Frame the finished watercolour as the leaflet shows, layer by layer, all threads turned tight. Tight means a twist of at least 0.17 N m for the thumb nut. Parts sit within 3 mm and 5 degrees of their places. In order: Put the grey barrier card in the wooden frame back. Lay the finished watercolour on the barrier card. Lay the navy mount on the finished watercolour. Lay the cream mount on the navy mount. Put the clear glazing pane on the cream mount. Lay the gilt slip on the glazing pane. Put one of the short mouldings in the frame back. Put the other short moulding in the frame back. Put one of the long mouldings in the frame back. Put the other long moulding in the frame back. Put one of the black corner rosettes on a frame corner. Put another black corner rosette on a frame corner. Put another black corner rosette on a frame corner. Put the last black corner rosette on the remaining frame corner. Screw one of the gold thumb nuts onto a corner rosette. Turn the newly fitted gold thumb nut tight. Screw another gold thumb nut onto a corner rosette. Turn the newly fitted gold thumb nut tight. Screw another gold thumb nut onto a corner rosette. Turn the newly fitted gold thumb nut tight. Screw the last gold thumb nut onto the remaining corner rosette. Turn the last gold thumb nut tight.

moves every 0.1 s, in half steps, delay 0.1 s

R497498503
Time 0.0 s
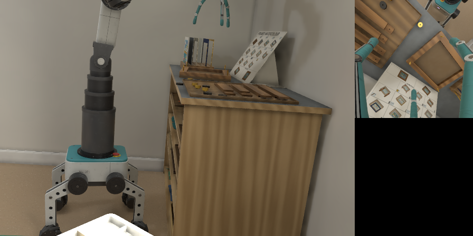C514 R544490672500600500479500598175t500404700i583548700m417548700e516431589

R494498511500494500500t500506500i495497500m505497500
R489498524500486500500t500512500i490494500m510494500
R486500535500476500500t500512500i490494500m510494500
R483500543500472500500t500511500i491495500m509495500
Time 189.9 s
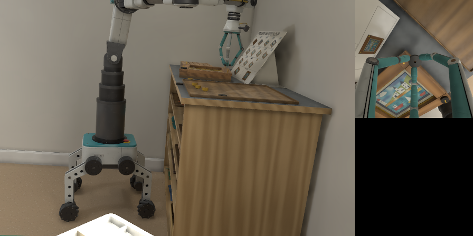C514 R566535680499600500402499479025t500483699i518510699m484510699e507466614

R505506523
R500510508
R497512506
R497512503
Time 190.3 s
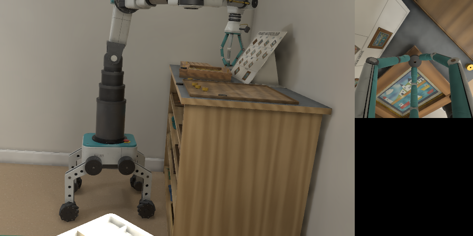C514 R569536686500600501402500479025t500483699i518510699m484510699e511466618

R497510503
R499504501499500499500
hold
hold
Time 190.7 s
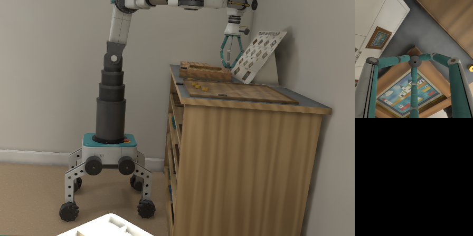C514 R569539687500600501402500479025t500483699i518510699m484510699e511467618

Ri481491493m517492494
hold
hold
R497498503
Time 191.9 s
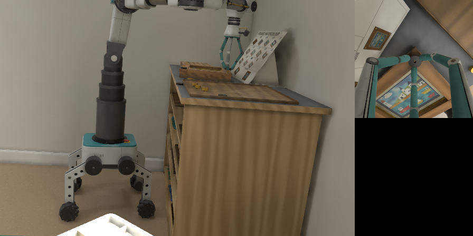C514 R568540687500600500402500479025t500483699i517511699m484510699e511467618

R499504501
R499506501
R499510501
R497510503
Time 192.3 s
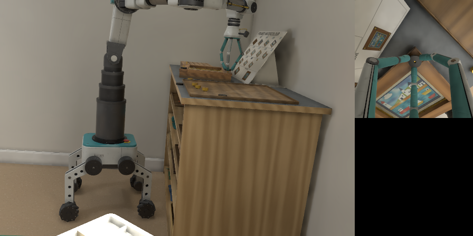C514 R569542687500600500402500479025t500483699i517511699m484510699e511467618

R497512503
R499512501
R497512500
R497512500
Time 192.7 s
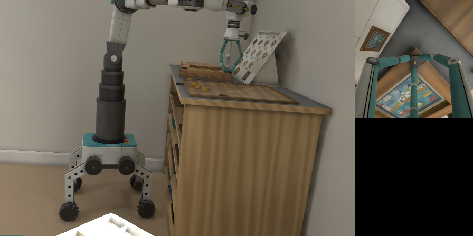C514 R569544687500600500402500479025t500483699i517511699m484510699e511468618

R499498501
R499496501
hold
Ri482489493m518493494
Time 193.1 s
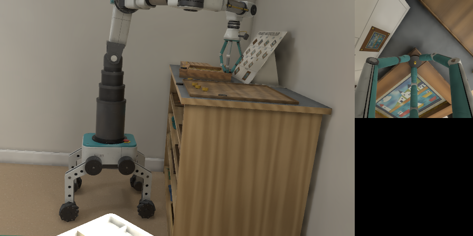C514 R569544687500600500402500479025t500483699i517511699m484510699e511468618

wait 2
Rt500509497i484491494m515494495
R496498501t500504499i493496498m506497498
Rt500499500i500501500m499500500
Rt500499500i501501500
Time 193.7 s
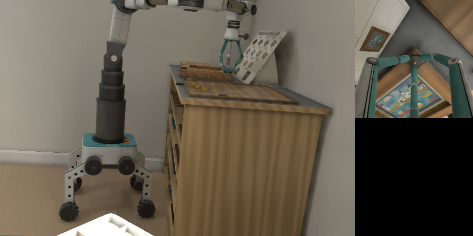C514 R569544687500600500402500479026t500483699i518510699m484510699e511468618

Rt500498500i501501500m499501500
Rt500498500i502501500m499501500
Rt500495500i504502500m496503500
Rt500493500i507504500m493504500
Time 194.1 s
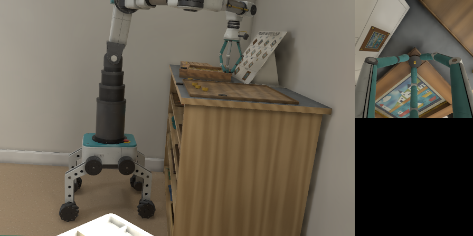C514 R569544687500600500402500479029t500480699i520512699m482511699e511468618

Rt500494500m492504500
Ri501501501m493503501
R499496501
R499482501t500499500i498499500m497501501
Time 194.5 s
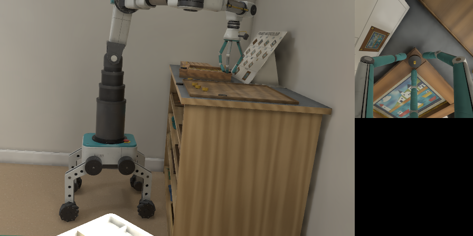C514 R569544687500600500402500479044t500473699i526515699m475515699e511468618

R499464501
R496452501m501499500
R493452498500498500500m503498500
R489464494500496500500
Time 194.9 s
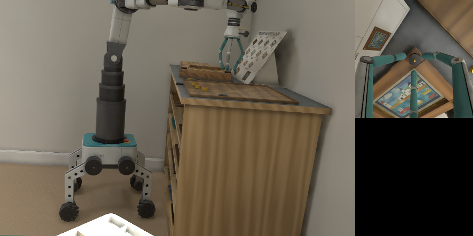C514 R569540687500600500402500479045t500472699i524514699m472516700e511467618

R485476490500494500500
R467484471500488500500m501500500
R445490450500478500500
R422494428500470500500
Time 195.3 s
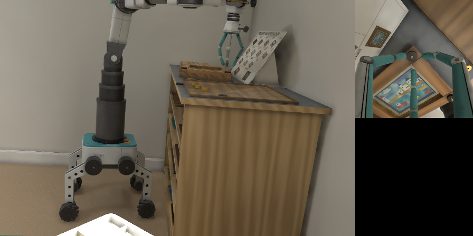C514 R566536685500600500403500476043t500472699i524514699m475514700e509466616

R408496416500464500500
R403498410499462501500
R400498407499460501500
R400498407499460501500
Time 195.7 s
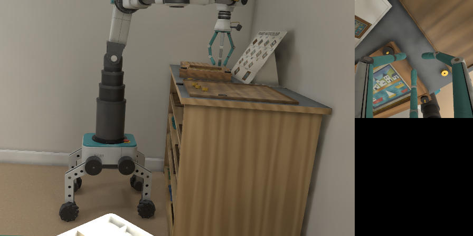C514 R553535671501600500409501458043t500472699i524514699m476514700e494467604

R400498407499460501500
R400498407499460501500
R400498407500460503500
R401498409500460503500e351514464
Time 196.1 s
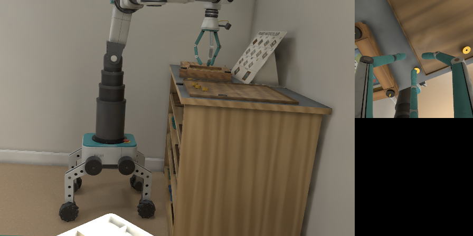C514 R536535655501600500422501438043t500472699i524514699m476514700e472468593

R401496409500462500500e349518476
R403500410500462500500e349518488
R405504413500462500500e349516496
R418520426499468501500e375514504
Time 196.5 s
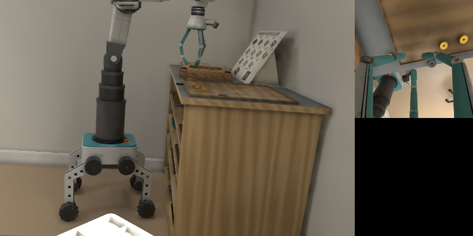C514 R520535640501600500438501422043t500472699i524514699m476514700e447471589

R438534443499476501500
R460548463499484501500
R474558478499490501500
R485552490500494500500
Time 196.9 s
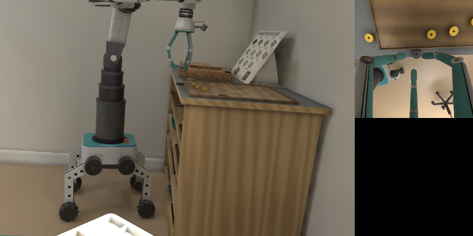C514 R508540629500600500451500413043t500472699i524514699m476514700e428473589

R492538497
R496520498
hold
hold
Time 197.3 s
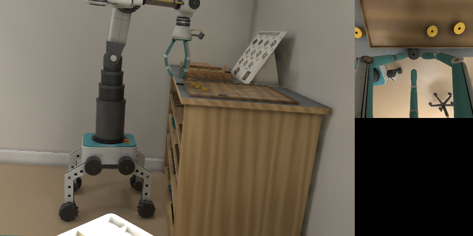C514 R506548627500600500454500411043t500472699i524514699m476514700e425472590

hold
R500508503i499499501m502499500
R500520503499500501500t500503500i496497499m505497499e504504499
R500530503t500512497i485491495m516491495e507504499
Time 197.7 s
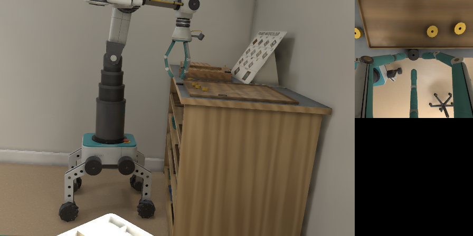C514 R507549627500600500453500411042t500472699i523514700m476514700e425472590

R499534501t500502500i497498499m503498499e506506500
R499526501t500497501i504503501m495503501
R497518503i509505503
R497508503
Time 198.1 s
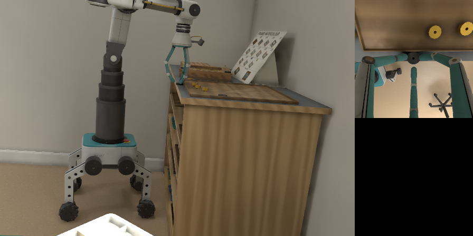C514 R507555627499600500454499411035t500475699i520512698m480512699e427473590

hold
hold
hold
R501498501t500504499i496498499m504498499
R504498502t500513496i484491495m516491495
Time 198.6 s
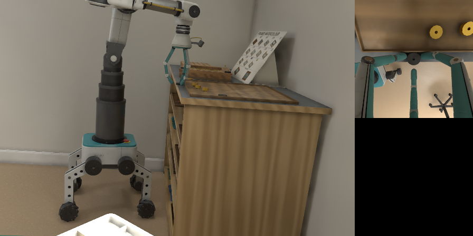C514 R507556627500600500453500411039t500474699i522513699m477513699e427473590

R506498503t500522493i473484490m527484490
Rt500519494
Rt500508498i489493496m511494497
Rt500499501i500499500m499503501
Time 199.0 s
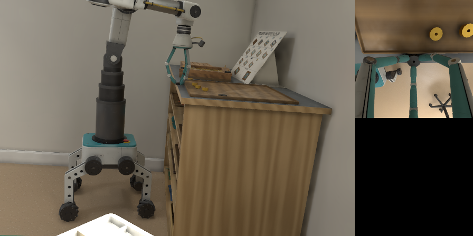C514 R507555627499600500453499412022t500482697i515510697m485507696e428473589

Rt500497502i501498501m496505503
Ri502498501m496506503
R500500500t500500501m498503502
R501498501t500496500i504504501m497501500
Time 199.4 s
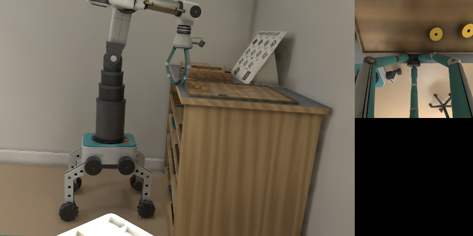C514 R508556627500600500453500412029t500479699i517509698m482512699e428473589

R503496500t500496501i504504501m497500500
R503498503
Ri503502501
hold
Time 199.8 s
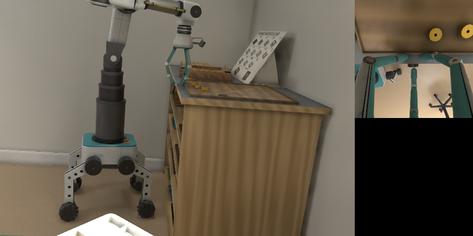C514 R508556627499600500454500411034t500477699i520512699m479512699e428473589

R499498501t500497500i503501500
hold
Rt500496500i504501500
Ri504500501
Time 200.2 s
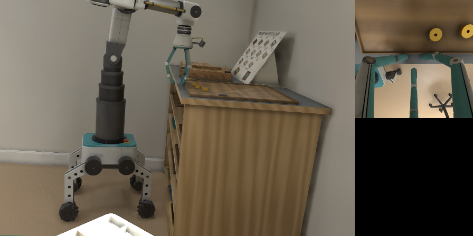C514 R508556627500600500454500411035t500476699i521513699m479512699e428473589

Rt500497501
Rt500497501
hold
Ri503499501
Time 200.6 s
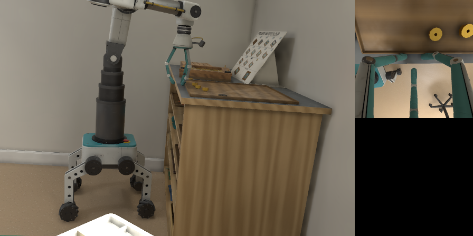C514 R508556627500600500454499411037t500475699i521513699m479512699e428473589

hold
hold
Ri503499501
hold
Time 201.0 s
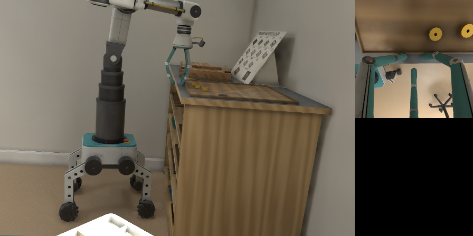C514 R508555627500600500453499411037t500475699i521513699m479512699e428473589

Rt500497501i504499501m499500500
R500490503t500491501i509503501m494503500
R499478501t500489501i511503501
R497468500t500490500i510504500
R492466497i507502500
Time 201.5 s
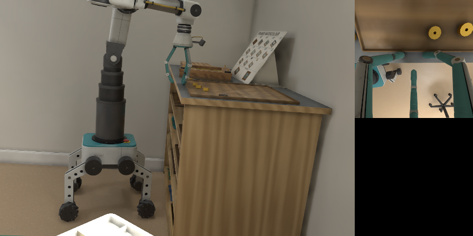C514 R508554627500600500453500411051t500466700i528515700m474515699e428472589

R485470492t500502499i502501500
R476478489t500505499i496500499
R456484476i495499499e440504512
R429490459e407508524
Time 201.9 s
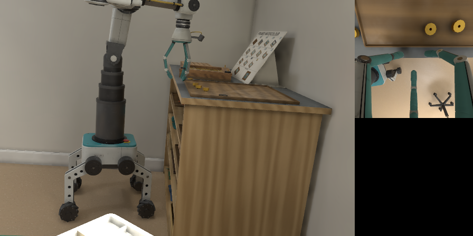C514 R506549625500600500453500412053t500467699i530517700m473515699e425472590

R406494443i498499500e376508537
R393494435e364502548
R395494437e368500555
R402494441e381496557
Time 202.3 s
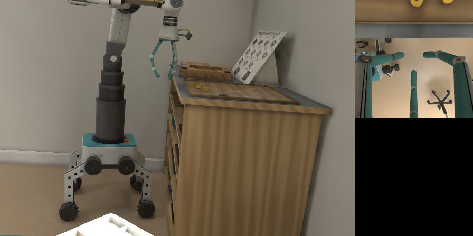C514 R491549616500600500453500411050t500468699i527516699m473515699e407473595

R420496452e409500549
R443496465
R467498482
R485498492
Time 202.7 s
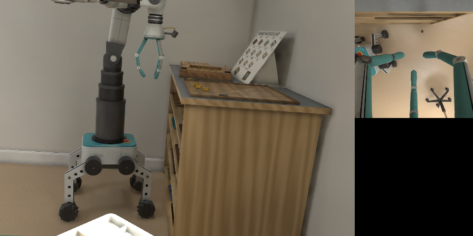C514 R478548608500600500453500411050t500468699i527515699m473515699e389473604

hold
hold
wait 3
R501500501
R503500503
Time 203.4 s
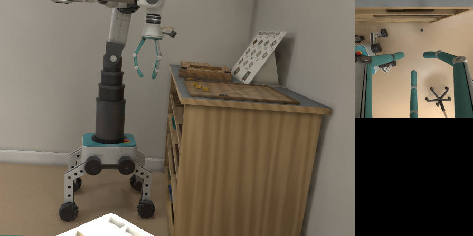C514 R477548607500600500453500411050t500468699i527515699m473515699e387472605

hold
hold
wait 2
B499496500
B497486500
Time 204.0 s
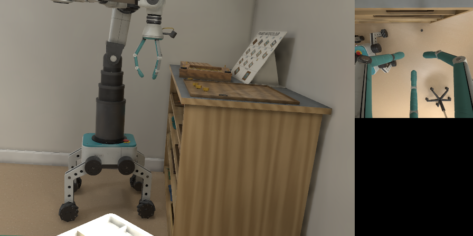C514 R477548607500600500453500411050t500468699i527515699m473515699e388472605

B494471500
B491458499
B489448499
B488443499
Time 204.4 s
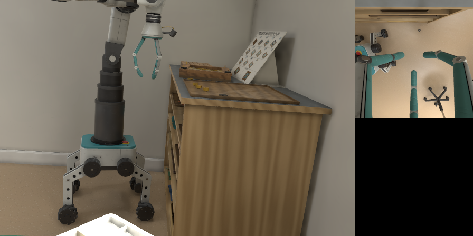C514 R477548599500600499453499412050t500468699i527515699m473515699e388473595

B488443500
B489448499
B491457499
B493469499
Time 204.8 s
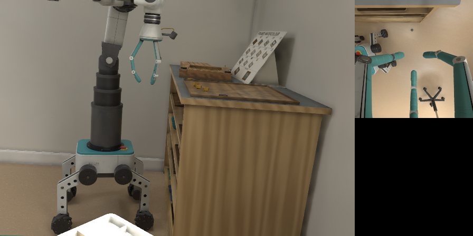C514 R477549573500600500453500412050t500468699i527515699m473515699e388473571

B496483500
hold
hold
hold
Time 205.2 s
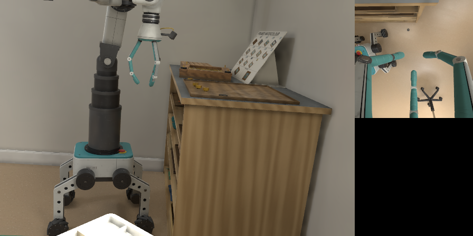C514 R477549564500600500453500412050t500468699i527515699m473515699e387472563

hold
hold
hold
hold
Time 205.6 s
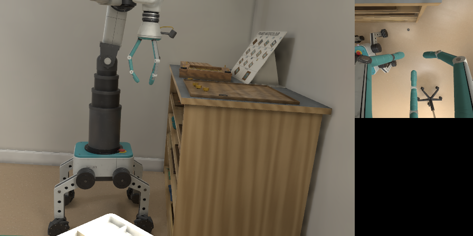C514 R477548566500600499453499412050t500468699i527515699m473515699e387472563

hold
hold
hold
R499500501e504492499
R499506501e507470499
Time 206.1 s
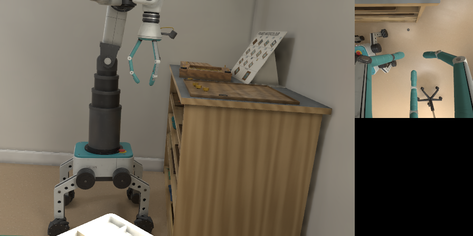C514 R477548565500600500453500412050t500468699i527515699m473515699e388472562

R500516503e508452500
R500528503e514450503
R500540503e518456508
R500552503500500500500e522464509
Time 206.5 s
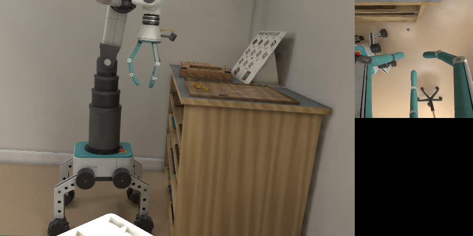C514 R477551565499600500453499412050t500468699i527515699m473515699e389466563

R499554501e525476512
R500550503500500500500e524488514
R500542500e519500518
R500544503500500500500e521506516
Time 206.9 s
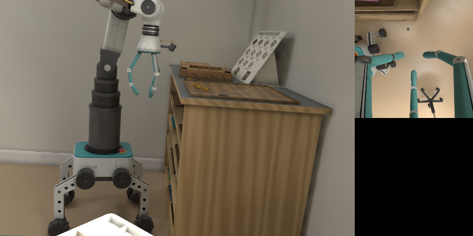C514 R477560565499600500453499412050t500468699i527515699m473515699e392461565

R499546501e521508519
R499550501e523510519
R499548501499500501500e523514519
R499550501498500504500e529520514
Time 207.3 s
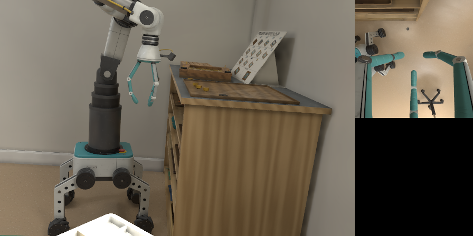C514 R477568565498600500453499412050t500468699i527515699m473515699e395461568

R499550501498500507500e534526510
R499552501500500508500e537528507
R499550501498500510500e538530508
R499554501498500510500e542532507
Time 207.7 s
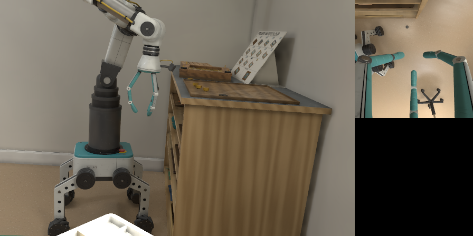C514 R477577565495600499453497412050t500468699i527515699m473515699e400464571

R499552501497500511500e542532507
R499554501497500511500e546532506
R497554500497500511500e548532505
R496552501497500511500e546532506
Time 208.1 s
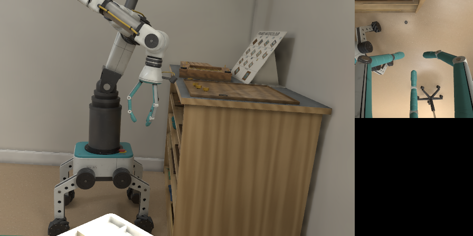C514 R476587565489599498454493412050t500468699i527515699m473515699e407469572

R496552501497500511500e548532505
R496550501497500511500e549532506
R496548501497500511500e549532506
R496546501497500511500e549530506
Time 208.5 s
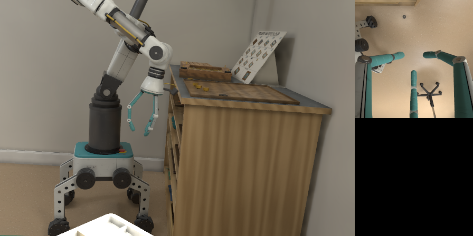C514 R475596565482598496454488412050t500468699i527515699m473515699e414474574

R496544501497500511500e551530505
R496544501497500511500e551530505
R496544501498500513500e552530506
R494542500498500513500e552532509
